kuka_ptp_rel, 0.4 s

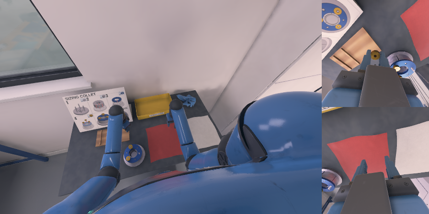R joints 7 1 110 0 -111 2, 430 -259 117, 0 1 -100, -15 -99 -1, 54. L joints -19 18 87 0 -105 -40, 523 64 115, 1 0 -100, -86 -51 -1, 27. Torso joints 810. Base. Camera 98 -28 876, 54 -22 -81, -38 -92 0

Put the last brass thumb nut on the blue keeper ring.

R: PTP_REL {A1 -0.02, A2 0.04, A3 -0.08, A4 -0.01, A5 0.02, A6 0.01}
L: PTP_REL {A1 -5.03, A2 -9.39, A3 13.85, A4 0.23, A5 -4.27, A6 17.46}
L: GRIP(0.3)
